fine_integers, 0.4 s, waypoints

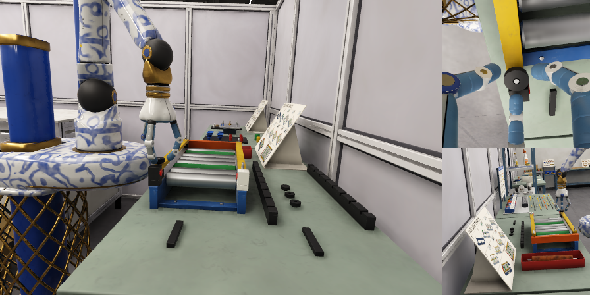R 302 -171 127, 1 -1 -100, 80 -60 1, 40, tips 0 -28 146, 24 14 147, -24 14 147. Base. Camera 487 -838 286, -3 98 -19, 100 4 4
30179,-17121,12668,28011,13989,57,3986,0,-2799,14617,2401,1398,14670,-2428,1398,14675,0,0,0

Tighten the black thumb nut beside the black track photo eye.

30175,-17147,12621,18508,25291,152,3964,0,-2723,14577,2345,1353,14670,-2428,1412,14657,3,7,0
